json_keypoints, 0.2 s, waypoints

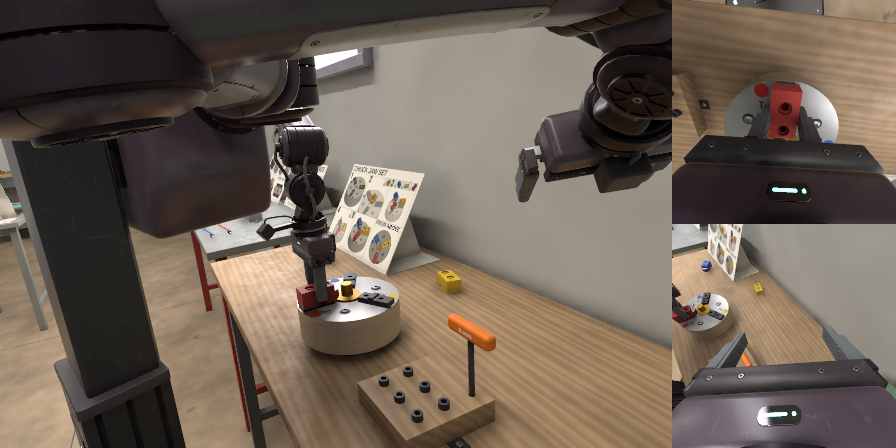R 304 -463 1132, 70 46 -55, 61 -78 12, 110. L 263 -11 895, 0 0 -100, 31 95 0, 36. Base. Camera -198 -628 1232, 63 73 -26, 74 -67 -10
{"right": {"points": [220.6, -518.2, 1198.1, 264.9, -412.4, 1124.1, 343.9, -514.4, 1139.7]}, "left": {"points": [262.5, -10.2, 1014.8, 271.3, 16.1, 894.8, 254.0, -37.1, 894.9]}, "base": [0.0, 0.0, 0.000]}

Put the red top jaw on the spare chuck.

{"right": {"points": [220.6, -517.9, 1198.1, 264.9, -412.2, 1124.1, 344.0, -514.2, 1139.9]}, "left": {"points": [262.5, -10.0, 1014.4, 265.7, -0.8, 894.4, 259.5, -19.8, 894.4]}, "base": [0.1, 0.0, 0.000]}
